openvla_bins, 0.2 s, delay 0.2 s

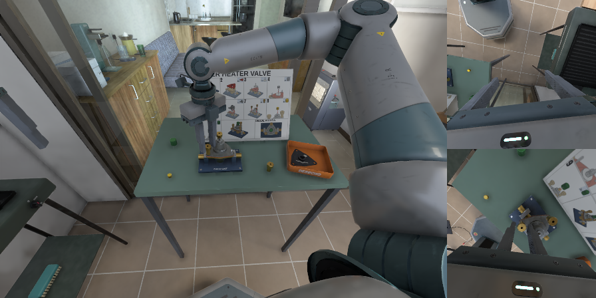R -54 -11 546, 0 74 68, 73 -46 50, 32. L -476 2 340, 0 74 68, -93 25 -28, 128. Camera 468, 0 -74 -68

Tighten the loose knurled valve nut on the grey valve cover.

128 128 128 128 63 68 64 128 128 128 128 128 128 255
